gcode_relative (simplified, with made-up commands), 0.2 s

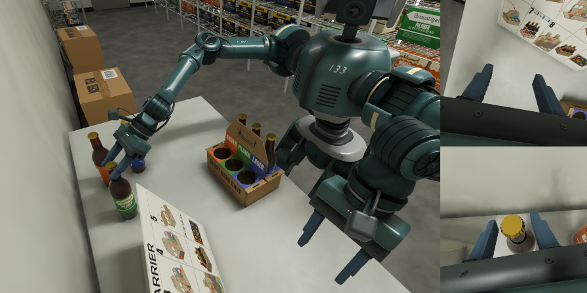R 758 -96 1014, 78 14 -61, 17 -99 -1, 50. L 506 392 1121, 31 2 -95, 11 -99 2, 61. Base. Camera 743 464 1507, -39 -65 -65, -86 51 1

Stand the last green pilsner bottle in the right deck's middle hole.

T1 G91 G1 X5.5 Y1.1 Z-14.0 A0.0 B0.0 C0.0 S19.6
